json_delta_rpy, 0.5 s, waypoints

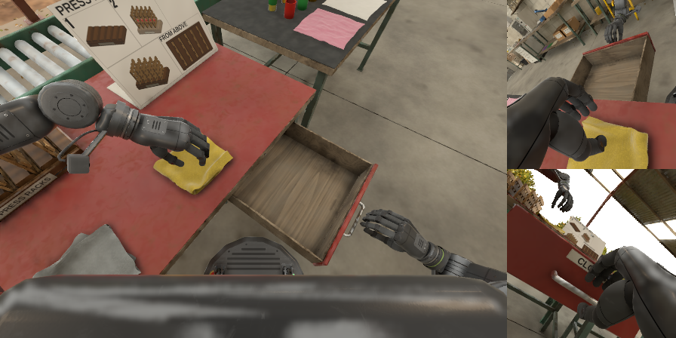R 216 -340 713, 49 66 -57, 32 47 82, 32, tips 14 23 124, 21 70 125, 4 71 126, -13 71 121, -27 73 109. L 332 150 905, 1 -17 -98, -5 98 -17, 39, tips 15 -20 124, 21 -74 125, 4 -74 125, -13 -74 122, -27 -76 109. Base. Head 0 57. Camera 102 -1 1307, 46 0 -89, 0 -100 0

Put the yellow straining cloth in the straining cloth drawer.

{"right": {"position": {"x": -4.9, "y": -5.9, "z": 5.4}, "rotation": {"roll": -0.4, "pitch": -0.5, "yaw": 0.3}, "thumb": {"thumb_x": 0.2, "thumb_y": 0.1, "thumb_z": 0.0}, "index": {"index_x": 0.0, "index_y": 0.1, "index_z": 0.0}, "middle": {"middle_x": -0.7, "middle_y": -0.3, "middle_z": -0.3}, "ring": {"ring_x": 0.0, "ring_y": 0.1, "ring_z": 0.0}, "little": {"little_x": -0.4, "little_y": 0.7, "little_z": -0.5}}, "left": {"position": {"x": 0.8, "y": 0.5, "z": -0.4}, "rotation": {"roll": -0.1, "pitch": 0.1, "yaw": 0.0}, "thumb": {"thumb_x": 0.0, "thumb_y": 0.6, "thumb_z": 0.0}, "index": {"index_x": -0.2, "index_y": -0.2, "index_z": 0.0}, "middle": {"middle_x": -0.4, "middle_y": 0.1, "middle_z": 0.1}, "ring": {"ring_x": 0.0, "ring_y": -0.2, "ring_z": 0.0}, "little": {"little_x": 0.1, "little_y": -0.1, "little_z": 0.0}}, "base": {"forward": -0.1, "left": 0.5, "turn_left": -0.1}, "head": {"pan": 0.1, "tilt": 0.0}}
